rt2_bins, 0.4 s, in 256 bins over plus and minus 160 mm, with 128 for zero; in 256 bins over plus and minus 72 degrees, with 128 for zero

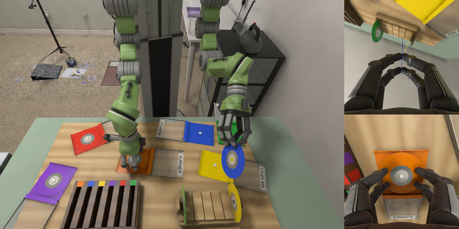R 474 -303 25, 1 0 -100, -89 45 -1, 58, tips 19 -37 147, 18 37 146, -18 37 146, -18 -37 146. L 629 -7 194, 72 -40 -56, 28 91 -30, 0, tips 18 6 146, 18 -6 146, -18 -6 146, -18 6 146. Base. Camera 832 -314 662, -61 28 -75, 38 93 4

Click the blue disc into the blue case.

0 127 129 120 128 128 128 138 127 127 128 128 127 129 128 128 129 128 128 128 124 191 123 88 128 132 255 128 128 128 128 128 128 128 128 128 128 128 128 128 128 128
